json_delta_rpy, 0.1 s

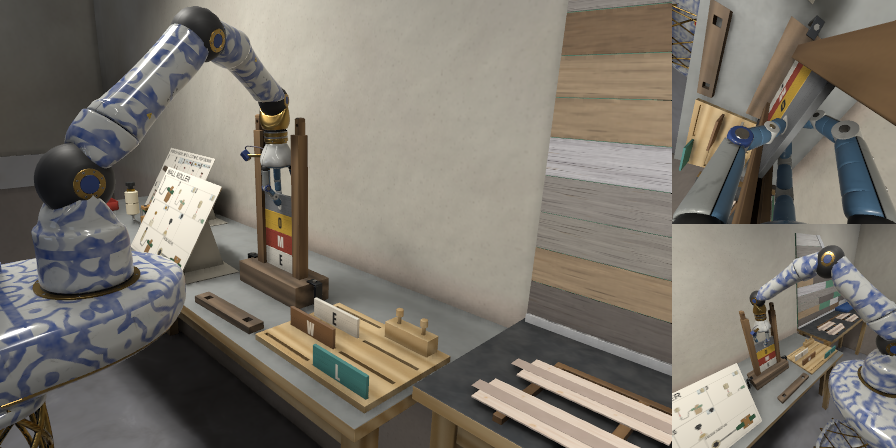R 587 164 213, 5 -1 -100, 100 -3 5, 19, tips 0 -6 147, 20 13 147, -20 13 147. Base. Camera -173 -824 497, 67 69 -27, 72 -70 2

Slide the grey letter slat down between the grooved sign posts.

{"arm": {"position": {"x": 0.7, "y": 0.0, "z": 0.1}, "grip": 0.03, "thumb": {"thumb_x": 0.0, "thumb_y": -1.6, "thumb_z": 0.8}, "index": {"index_x": 1.5, "index_y": 5.9, "index_z": 1.7}, "middle": {"middle_x": -1.3, "middle_y": 5.9, "middle_z": 1.6}}}
